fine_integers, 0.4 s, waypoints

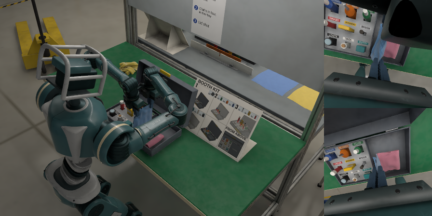R 468 9 987, -2 1 -100, -5 -100 -1, 3. L 370 15 985, 15 0 -99, -4 -100 -1, 3. Base. Camera -462 -927 2094, 56 51 -65, 68 -73 1
46818,870,98700,-31293,791,340,329,36953,1459,98530,-31266,584,-2369,338,0,0,0

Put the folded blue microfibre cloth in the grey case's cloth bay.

46825,516,93380,-31141,855,294,410,36982,1110,93223,-31114,577,-2402,403,2,-2,2
